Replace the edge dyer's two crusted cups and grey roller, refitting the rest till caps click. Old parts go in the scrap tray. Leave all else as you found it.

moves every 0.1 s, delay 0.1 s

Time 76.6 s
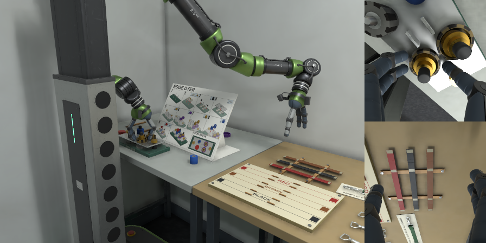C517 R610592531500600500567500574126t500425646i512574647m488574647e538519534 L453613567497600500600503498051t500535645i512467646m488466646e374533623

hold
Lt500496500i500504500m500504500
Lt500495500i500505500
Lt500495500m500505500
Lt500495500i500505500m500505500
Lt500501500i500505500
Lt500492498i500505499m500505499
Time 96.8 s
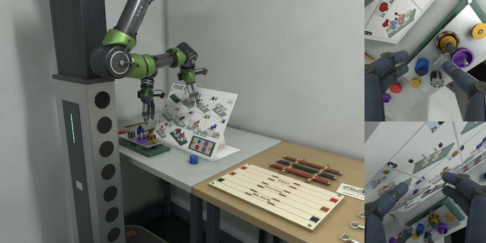C517 R511571579521596521514518403051t500465645i512533646m488533647e443522488 L459596584500600507489507401051t500535645i512467646m488467647e375536602

L505514484497494499500
L503510495
hold
L501502500
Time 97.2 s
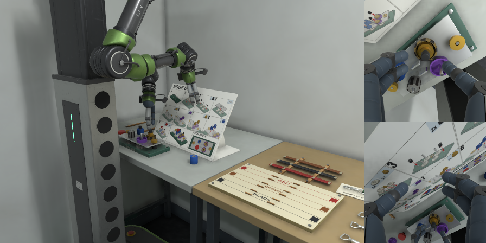C517 R511571579521596521514518403051t500465645i512533646m488533647e443522488 L461600576499600502500502400051t500535645i512467646m488467647e377537604

hold
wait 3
R500500501 L501500500
hold
hold
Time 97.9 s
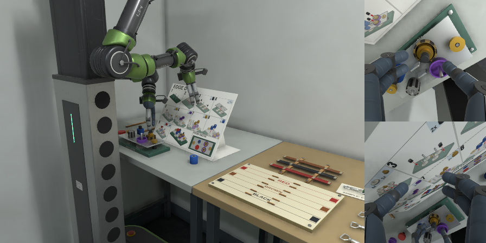C517 R511571579521596521514518403051t500465645i512533646m488533647e443522488 L461601576500600502500502400051t500535645i512467646m488467647e377537604

hold
R500500500 L501505500
L501510500
L501516501
L500519501
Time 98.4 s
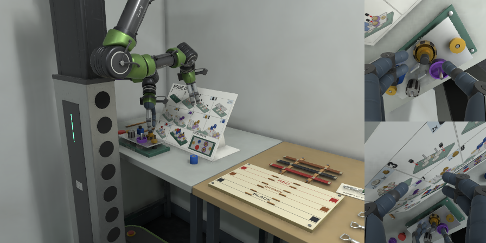C517 R511571579521596521514518403051t500465645i512533646m488533647e443522488 L462602576500600502500502400051t500535645i512467646m488467647e377537604

L500520500
L500520500
L500519500
L500516500
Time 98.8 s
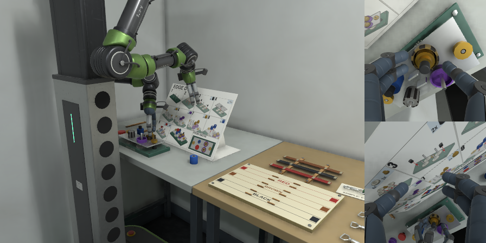C517 R511571579521596521514518403051t500465645i512533646m488533647e443522488 L462609576500600502500502400051t500535645i512467646m488467647e378537604

L499510500
L499505500
hold
hold
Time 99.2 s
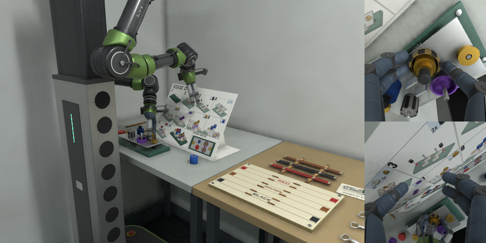C517 R511571579521596521514518403051t500465645i512533646m488533647e443522488 L462613576500600502500502400051t500535645i512467646m488467647e379537604

hold
Lt500495500i500505500m500505500
hold
Lm500505500
Lt500501500i500505500m500505500
Lm500501500
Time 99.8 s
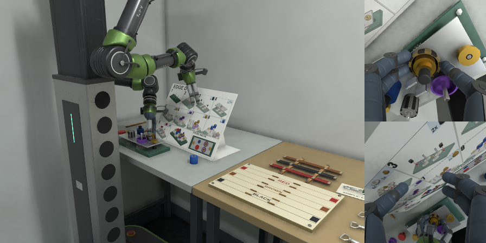C517 R511571579521596521514518403051t500465645i512533646m488533647e443522488 L462613576500600502500502400043t500532645i512472646m488471647e379537604

Lt500492499i500505499m500506499
Lt500475493i500515496m500516496
Lt500463484i500526491m500527490
L500498499t500462481i500529489m500531488
L500494500t500462481i500531488m500533487
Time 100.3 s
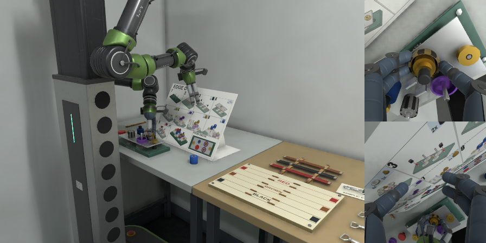C517 R511571579521596521514518403051t500465645i512533646m488533647e443522488 L462613576500600502500502400038t500528644i512473646m488471647e379537604

L500488500t500464483
L500483501
L499475500501500500500
L499472500
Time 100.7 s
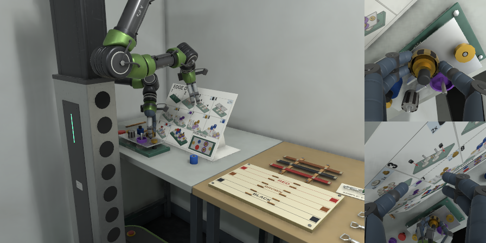C517 R512571579521596521514518403051t500465645i512533646m488533647e443522488 L462610576500600502500502400038t500527644i512473646m488471647e379537604

L499466502502500500500
L499464506
L497468520501497500500
L494476540500493500500
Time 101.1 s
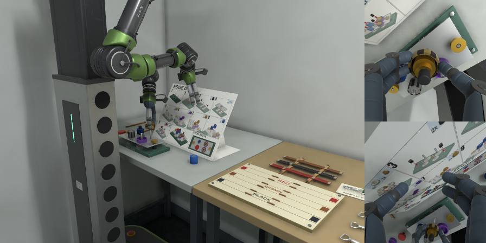C517 R511571579521596521514518403051t500465645i512533646m488533647e443522488 L462599577500600504500504400038t500527644i512473646m488471647e377537604

L490485560500490500500
L489491572500488500500
L488495578501487500500
L489497580501486500500
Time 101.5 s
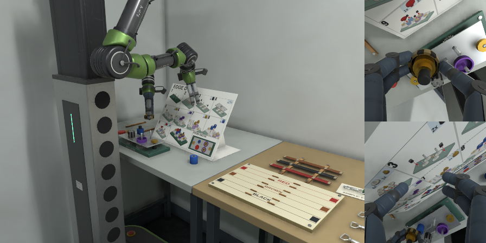C517 R511571579521596521514518403051t500465645i512533646m488533647e443522488 L459593596500600503511503401038t500527644i512473646m488471647e372535598

L491499581501486501500
L494500581501487501500
L500503581501487501500
L508506580501487500500
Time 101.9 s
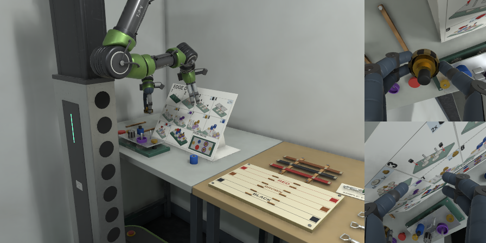C517 R511571579521596521514518403051t500465645i512533646m488533647e443522488 L455593623499600503527503404038t500527644i512473646m488471647e379536589

L519510578501487500500
L529513575501487500500
L539516570502486501500
L546517564501485501500
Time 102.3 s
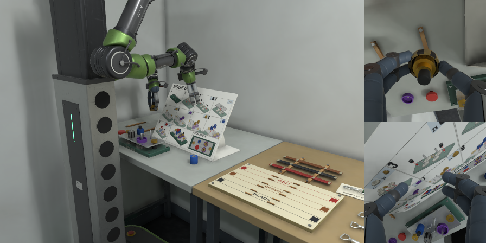C517 R511571579521596521514518403051t500465645i512533646m488533647e443522488 L461597649499600502541503409038t500527644i512473646m488471647e395539597

L551519559501485500500
L555519555501485499500
L551521548501486499500
L542521539501488500500
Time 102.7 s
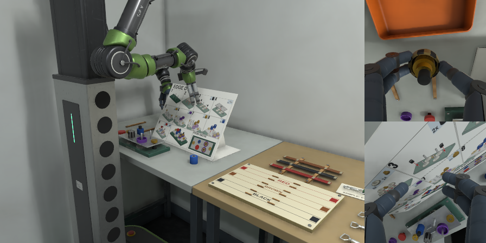C517 R512571579521596521514518403051t500465645i512533646m488533647e443522488 L478604669498600502556503417038t500527644i512473646m488471647e411537616

L528520526501492500500
L515517514
L506511504501498499500
hold
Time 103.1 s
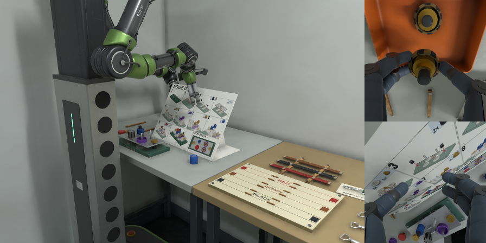C517 R512571579521596521514518403051t500465645i512533646m488533647e443522488 L487611679497600503563504423038t500527644i512473646m488471647e422532628

L500501499
hold
hold
hold
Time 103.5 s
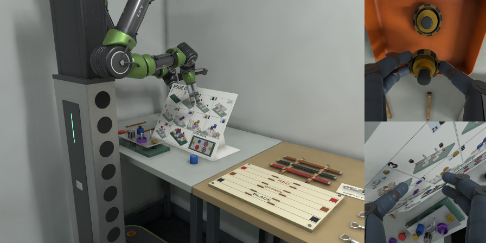C517 R511571579521596521514518403051t500465645i512533646m488533647e443522488 L488612679497600503564504423038t500527644i512473646m488471647e423532628

L498495504t500466485i500529489m500531488
L496494509t500472490i500524492m500527491
L495503513t500477493i500520494m500523493
L494518514t500480494i500518494m500520494
